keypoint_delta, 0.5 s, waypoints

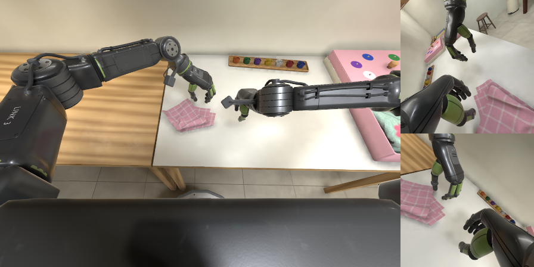R 141 476 335, -3 100 0, -5 0 100, 28, tips 15 25 124, 21 69 125, 4 69 125, -13 69 122, -27 71 109. L 3 497 418, -1 100 -1, -100 -1 6, 28, tips 15 -25 124, 21 -69 125, 4 -68 125, -13 -69 122, -28 -71 109. Base. Head 0 62. Camera 568, 0 88 47, 100 0 0

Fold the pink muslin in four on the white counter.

R505509501497499495512500503t500499501i500500501m500500500r500499500l499499500 L512528497500501510499501501t500500500i500500500m500500500r500500500l500500500 B500500500
